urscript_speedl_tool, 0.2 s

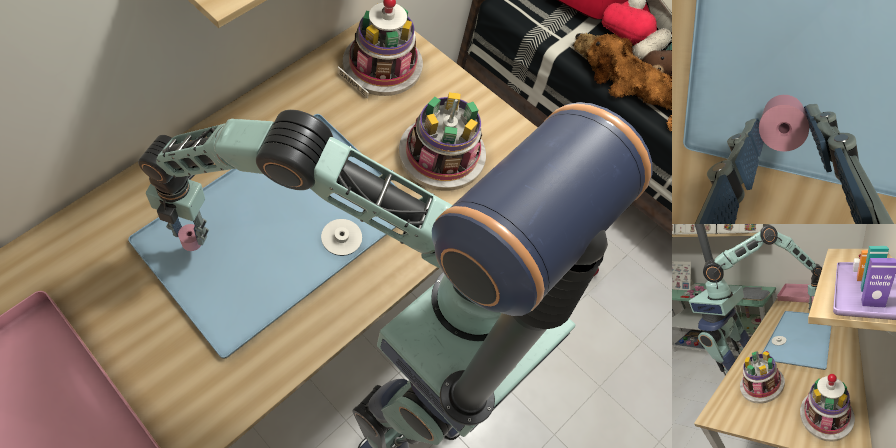R -298 1275 692, -1 100 1, 94 1 -33, 46. Base. Camera 1374, 2 87 49, 100 -2 0

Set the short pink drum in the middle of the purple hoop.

speedl(in_tool([0.155, 0.160, -0.076, -0.01, 0.00, -0.08]), a=5)
rq_move(174)
set_base([0.000, 0.000, 0.00])
